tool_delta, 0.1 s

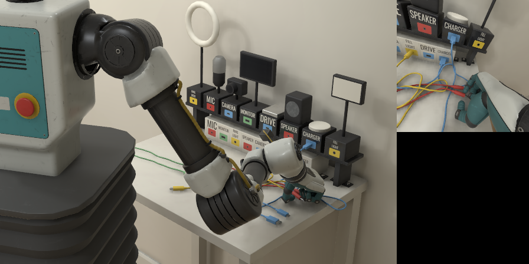R 257 808 1391, -14 95 27, 89 0 45, 10, tips 17 29 107, 18 65 108, 6 43 74, -10 40 66, -21 39 60. Base. Camera 809, 0 41 91, 100 -1 0

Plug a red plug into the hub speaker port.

R505496503499500501499t500500500i500500500m500500500r500500500l500500500 B500500500
